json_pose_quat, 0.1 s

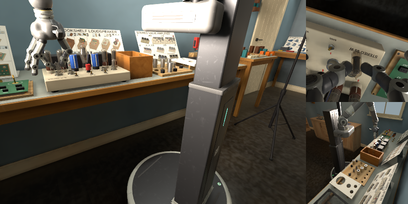R 473 352 945, 14 -9 -99, 4 100 -9, 14, tips 0 -21 175, 30 94 176, 0 17 178, -30 100 175. Base. Camera -288 625 1086, 57 -71 -41, -77 -64 4
{"arm": {"position": [0.473, 0.352, 0.945], "rotation": [0.071, 0.018, 0.996, -0.045], "gripper": 0.014, "thumb": [0.000, -0.021, 0.175], "index": [0.030, 0.094, 0.176], "middle": [0.000, 0.017, 0.178], "ring": [-0.030, 0.100, 0.175]}, "base": [0.000, 0.000, 0.000]}

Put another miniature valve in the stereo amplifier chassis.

{"arm": {"position": [0.473, 0.353, 0.943], "rotation": [0.151, 0.112, 0.980, -0.066], "gripper": 0.000, "thumb": [0.000, -0.010, 0.171], "index": [0.030, 0.095, 0.176], "middle": [0.000, -0.001, 0.171], "ring": [-0.030, 0.099, 0.175]}}
